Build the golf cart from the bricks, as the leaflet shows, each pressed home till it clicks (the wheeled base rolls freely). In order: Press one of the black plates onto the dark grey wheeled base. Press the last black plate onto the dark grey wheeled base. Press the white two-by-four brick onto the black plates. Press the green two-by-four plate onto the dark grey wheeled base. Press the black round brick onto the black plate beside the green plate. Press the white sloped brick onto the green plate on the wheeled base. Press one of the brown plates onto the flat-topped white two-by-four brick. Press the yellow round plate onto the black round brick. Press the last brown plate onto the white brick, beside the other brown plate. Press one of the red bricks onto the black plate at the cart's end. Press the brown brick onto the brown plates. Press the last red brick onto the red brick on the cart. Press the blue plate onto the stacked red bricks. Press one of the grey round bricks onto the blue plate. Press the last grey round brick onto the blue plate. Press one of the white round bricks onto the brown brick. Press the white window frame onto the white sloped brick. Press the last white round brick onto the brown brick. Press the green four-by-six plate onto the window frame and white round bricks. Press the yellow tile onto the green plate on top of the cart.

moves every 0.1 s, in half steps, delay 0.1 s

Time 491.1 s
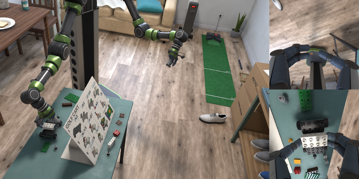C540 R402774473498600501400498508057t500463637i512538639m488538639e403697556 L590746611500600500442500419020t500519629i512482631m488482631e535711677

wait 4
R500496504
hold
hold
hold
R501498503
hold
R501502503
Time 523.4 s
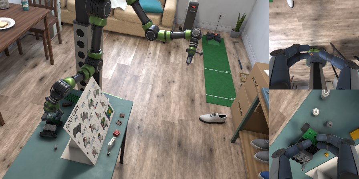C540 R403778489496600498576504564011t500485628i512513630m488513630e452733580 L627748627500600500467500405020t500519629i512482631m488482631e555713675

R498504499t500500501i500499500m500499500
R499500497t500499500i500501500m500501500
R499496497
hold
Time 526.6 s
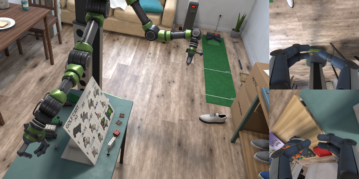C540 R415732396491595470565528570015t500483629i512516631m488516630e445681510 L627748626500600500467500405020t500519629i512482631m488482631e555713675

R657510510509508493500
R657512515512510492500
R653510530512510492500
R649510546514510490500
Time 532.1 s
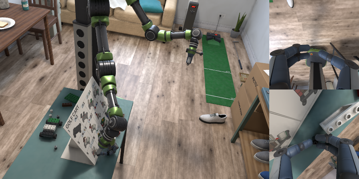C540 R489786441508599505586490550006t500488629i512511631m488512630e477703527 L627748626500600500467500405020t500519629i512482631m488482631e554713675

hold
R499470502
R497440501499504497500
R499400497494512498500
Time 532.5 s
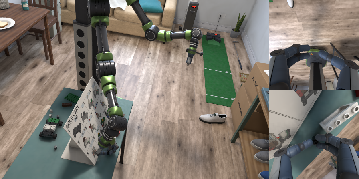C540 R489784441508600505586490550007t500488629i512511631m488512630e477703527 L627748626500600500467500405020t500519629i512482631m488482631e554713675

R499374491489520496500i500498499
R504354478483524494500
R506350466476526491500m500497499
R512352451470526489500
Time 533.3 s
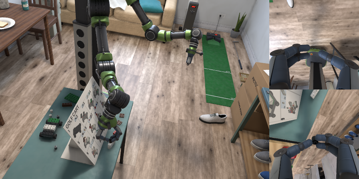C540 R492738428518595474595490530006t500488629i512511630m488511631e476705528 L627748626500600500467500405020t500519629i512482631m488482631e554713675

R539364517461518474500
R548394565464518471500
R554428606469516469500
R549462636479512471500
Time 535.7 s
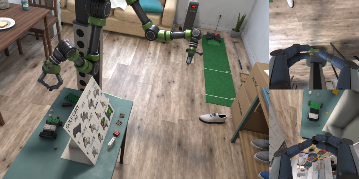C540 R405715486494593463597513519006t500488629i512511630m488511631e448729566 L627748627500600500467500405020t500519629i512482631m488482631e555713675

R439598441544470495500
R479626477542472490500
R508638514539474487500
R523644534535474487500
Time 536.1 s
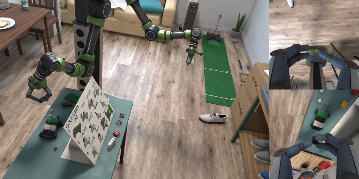C540 R395732478502599489593502537006t500488629i512511630m488511631e440724556 L627748626500600500467500405020t500519629i512482631m488482631e555713675

R527646536528472489500
R523644524516472491500
R517638511508474495500
R510616502501480496500
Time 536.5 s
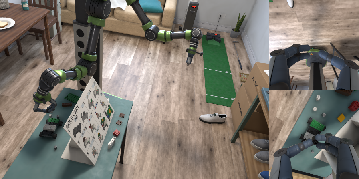C540 R400757484508599506585490551006t500488629i512511630m488511631e443727563 L627748627500600500467500405020t500519629i512482631m488482631e555713675

R504588500
R501556503
R499530502
R499512502499500502500
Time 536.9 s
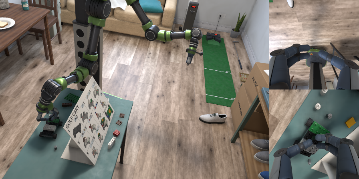C540 R400772484509599507581488557006t500488629i512511630m488511631e445729567 L627748626500600500467500405020t500519629i512482631m488482631e555713675

R499504502
hold
R499500502
hold
hold
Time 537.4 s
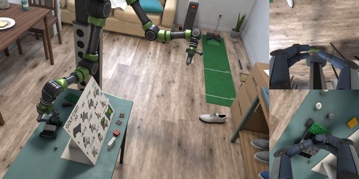C540 R400773483508599507581489557006t500488629i512511630m488511631e445729567 L627748627500600500467500405020t500519629i512482631m488482631e555713675

hold
R499498502498500499500
R499500502496500499500
R499504502
R499508502
R499508502
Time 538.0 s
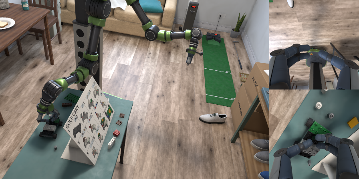C540 R401774483509599506581490557006t500488629i512511630m488511631e446729568 L627748627500600500467500405020t500519629i512482631m488482631e555713675

R499506502
R499504502
hold
hold
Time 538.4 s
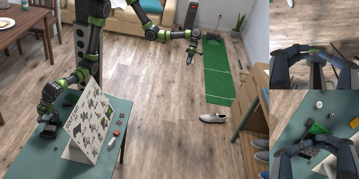C540 R401775483509599506581489557006t500488629i512511630m488511631e446729568 L627748627500600500467500405020t500519629i512482631m488482631e555713675

hold
hold
R499504504t500504498i500497499m500496498
R499508504t500505497i500496498
R499512504501500496500
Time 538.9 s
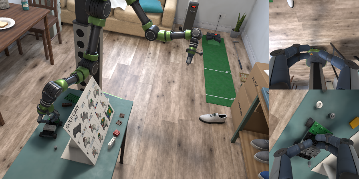C540 R401776483509599506581490557006t500488629i512511630m488511631e446730568 L627748627500600500467500405020t500519629i512482631m488482631e555713675

R499512504502500494500m500495498
R499508504504500495500
R499506504504500495500
hold
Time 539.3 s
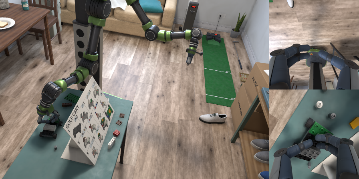C540 R401777484511599506581487557005t500489628i512511630m488511630e445729567 L627748627500600500467500405020t500519629i512482631m488482631e555713675

hold
hold
R499500502t500502500i500498500m500497499
R498496499t500500501i500499500m500499500
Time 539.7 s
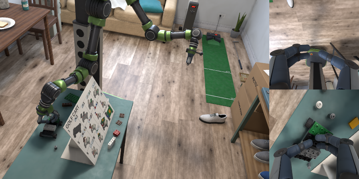C540 R401777484512599507581486557005t500489628i512511630m488511630e445729567 L627748627500600500467500405020t500519629i512482631m488482631e555713675

R498494499t500498500i500502500m500501500
Rt500497500i500503500m500503500
R499494502
R499490502
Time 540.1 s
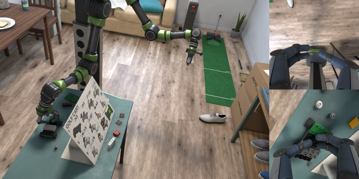C540 R400776483512599508581485557009t500487629i512512630m488513631e445729566 L627748626500600500467500405020t500519629i512482631m488482631e555713675

R499480502
R499470502i500501500m500501500
R499460502t500499500
R499458502i500501500
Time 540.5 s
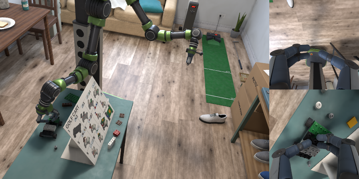C540 R400774483512599508581486557012t500485629i512514631m488514631e444729566 L627748627500600500467500405020t500519629i512482631m488482631e555713675

R499468502t500499501
R499482502
hold
hold
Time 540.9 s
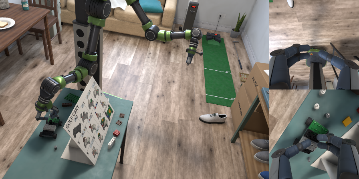C540 R401769483512599508581486557013t500484629i512515631m488515631e444728565 L627748627500600500467500405020t500519629i512482631m488482631e555713675

hold
hold
hold
R499500504
hold
R499500502
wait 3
R501472496496498499500t500496500i500504500m500504500 L496508500
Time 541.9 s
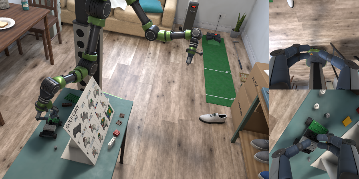C540 R401768483512599508581485557014t500484630i512515631m488515631e444728565 L627748627500600500467500405020t500519629i512482631m488482631e555713675

R504442491494494498500t500488500i500512500m500512500 L494514500
R508402479489490496500t500480505i500520505m500520505 L494514500
R508374473487488495500t500475515i500526516m500526516 L496508500
R508354467482490495500t500475515i500528515m500528515 L497502501
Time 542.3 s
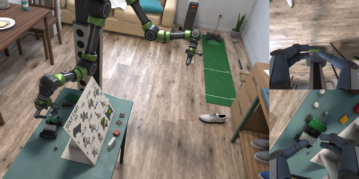C540 R401761481513599505579486560033t500474631i512524632m488524632e443728564 L626750626500600500467500405020t500519629i512482631m488482631e554714675

R505348464480494497500t500472510i500526510m500526510
R505344465479498499500t500481503i500518502m500518502
R507346475477500498500t500486500i500512500m500512500
R521360508477502500500
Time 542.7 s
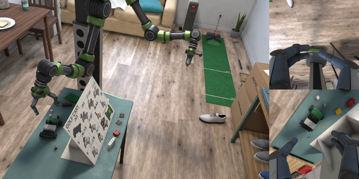C540 R403735475515599495576492564097t500442646i512556647m488556647e439724556 L626750626500600500467500405020t500519629i512482631m488482631e554714675

R542382542475500499500t500497500
R579420562478492500500
R614454565481484499500i500501500m500501500
R641478547485474501500
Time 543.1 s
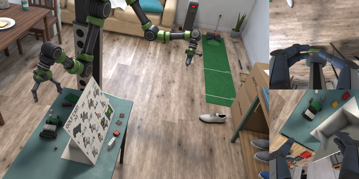C540 R407716477514597482577501564109t500436645i512562647m488562647e439723554 L626750626500600500467500405020t500519629i512482631m488482631e554714675

R653486526488468504500
R657490510489462507500
R657490504491460507500
R658492506493458506500
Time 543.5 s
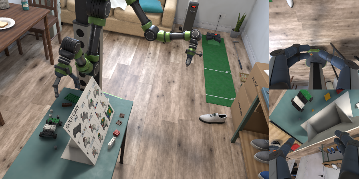C540 R434711483516596475564510576110t500436645i512563647m488563647e449728561 L626750626500600500467500405020t500519629i512482631m488482631e554714675

R659494509495458507500
R659498515497462507500
R657500519500468506500
R659500522500474506500
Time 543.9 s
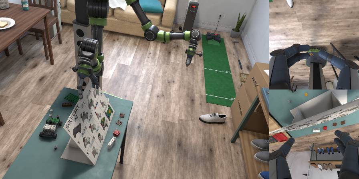C540 R458710484517595475546515588110t500436645i512563647m488563647e459729564 L626750626500600500467500405020t500519629i512482631m488482631e554714675

R659498522498476506500
R657494527494476504500
R654490535492476503500
R645486553489476500500
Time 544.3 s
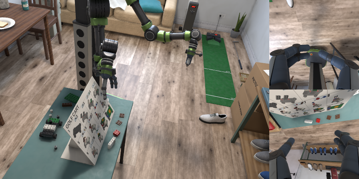C540 R489710487516596477529518594110t500436645i512563647m488563647e468729565 L626750626500600500467500405020t500519629i512482631m488482631e554714675

R638486571488478498500
R623486594489478496500
R610488610491478495500
R598494625497478497500
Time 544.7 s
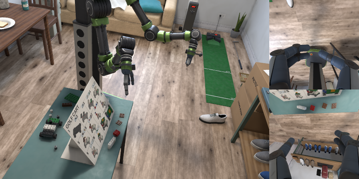C540 R511708496518595474517523596110t500436645i512563647m488563647e476729570 L626750626500600500467500405020t500519629i512482631m488482631e553714675

R590500630501478498500
R582510634507478498500
R573524635510480502500
R559550627513480505500
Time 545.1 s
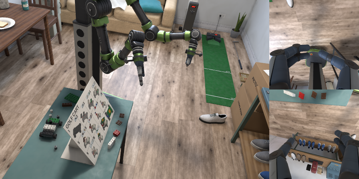C540 R530708519523594474504525597110t500436645i512563647m488563647e478731579 L626750626500600500467500405020t500519629i512482631m488482631e553714675

R542580614514480509500
R512610592517482517500
R486630570519482524500
R468640552519484529500
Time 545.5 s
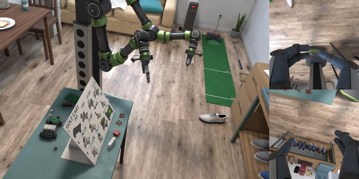C540 R539719539521597484492518598110t500436645i512563647m488563647e472733588 L626750626500600500467500405020t500519629i512482631m488482631e553714675

R460644543519484529500
R463642535516484525500
R472636530514486518500
R481616521509490510500
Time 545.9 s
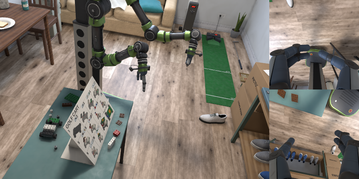C540 R533744548505600495480505598110t500436645i512563647m488563647e458734594 L626750626500600500467500405020t500519629i512482631m488482631e554714675

R491590512
R496554505502498501500
hold
hold
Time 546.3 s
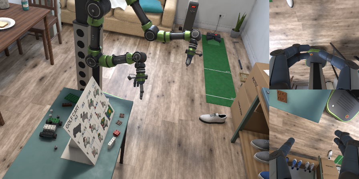C540 R531761550500600500476500597110t500436645i512563647m488563647e451734597 L626750626500600500467500405020t500519629i512482631m488482631e554714675

hold
R497498501
hold
hold
hold
R498498499
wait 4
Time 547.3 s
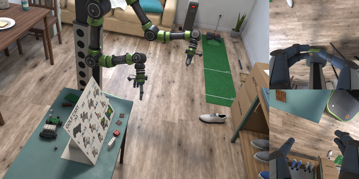C540 R531762550500600500476500597110t500436645i512563647m488563647e450734597 L626750626500600500467500405020t500519629i512482631m488482631e554714675

R497492501e503492499 L497492501e503490499
R497484501e503484499 L497484501e503482499
R497480501e503480499 L497480501e503478499
hold
hold
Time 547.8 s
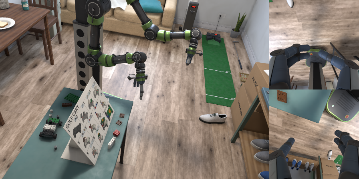C540 R531760550500600500476500597110t500436645i512563647m488563647e450732597 L626748626500600500467500405020t500519629i512482631m488482631e554712675

hold
L500498500
B496502495
B485508482
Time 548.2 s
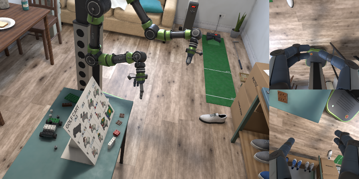C540 R531759550500600500476500597110t500436645i512563647m488563647e450731597 L626748626500600500467500405020t500519629i512482631m488482631e553711675

B471515464
B460521450
B453526442
B451527440
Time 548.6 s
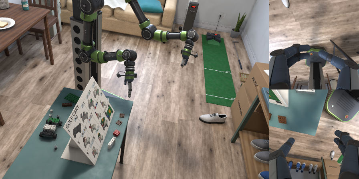C540 R509759554500600500487500599110t500436645i512563647m488563647e437731608 L612748618500600500457500410020t500519629i512482631m488482631e547711675

B454525443
B463520453
B476513469
B490505486
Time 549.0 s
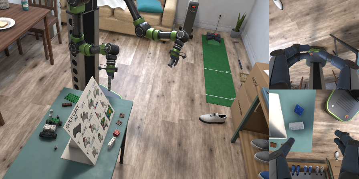C540 R482759564501600500501500600110t500436645i512563647m488563647e417731630 L594747613500600500444500417020t500519629i512482631m488482631e537711678

hold
hold
hold
hold
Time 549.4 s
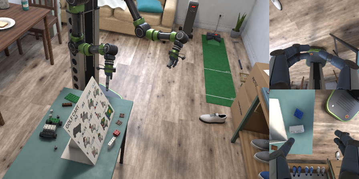C540 R479760564500600500504500600110t500436645i512563647m488563647e414731633 L592748610500600500442500418020t500519629i512482631m488482631e535711678

hold
hold
hold
hold
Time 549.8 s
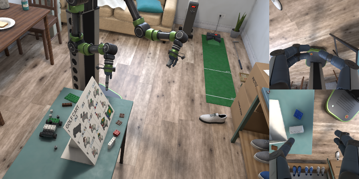C540 R478759565500600500504500600110t500436645i512563647m488563647e414731633 L591748611500600500442500418020t500519629i512482631m488482631e535711678

hold
hold
hold
hold
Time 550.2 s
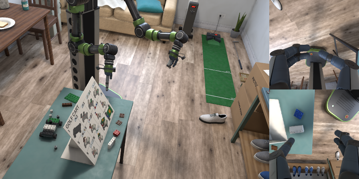C540 R478759565500600500504500600110t500436645i512563647m488563647e414731633 L591748611500600500442500418020t500519629i512482631m488482631e535711678

R498514482
R500530460
R500554432500498500500
R499566418
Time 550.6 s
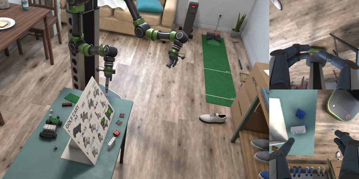C540 R478762561500600500504500600110t500436645i512563647m488563647e415731632 L591748611500600500442500418020t500519629i512482631m488482631e535711678

R498570426
R498562448498498499500
R498542471
R498524489
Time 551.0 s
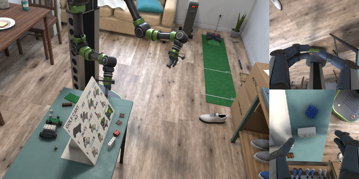C540 R478774549500600501503499600110t500436645i512563647m488563647e420731629 L591748611500600500442500418020t500519629i512482631m488482631e535711678

R499510497
hold
hold
hold
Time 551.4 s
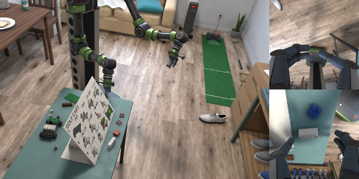C540 R478776548500600500502500600110t500436645i512563647m488563647e420731629 L591748611500600500442500418020t500519629i512482631m488482631e535711678

R499512502
R497524503500498500500
R497532503
R497532501
R499526502
